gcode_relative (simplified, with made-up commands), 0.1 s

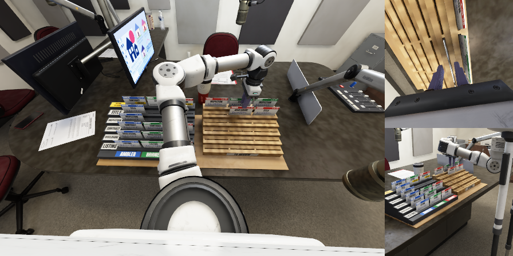R 746 -244 196, 0 -1 -100, 100 0 0, 26. Base. Head 2 52. Camera 245 2 634, 61 2 -79, 3 -100 0

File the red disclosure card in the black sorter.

G91 G1 X-0.1 Y-0.1 Z-8.4
